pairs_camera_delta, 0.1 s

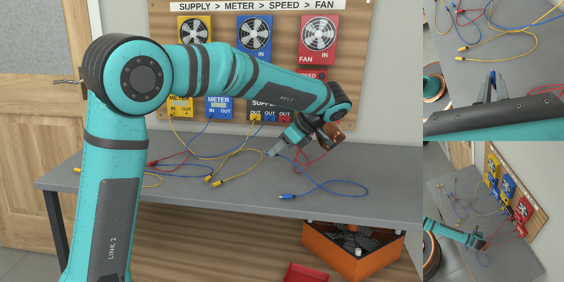R 184 31 1008, -54 59 60, 52 -33 79, 12. Camera 499, -2 -93 -37

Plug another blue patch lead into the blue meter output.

position x=-37 y=-38 z=+56 rotation rx=+0.7 ry=+16.2 rz=+6.5 grip=-12
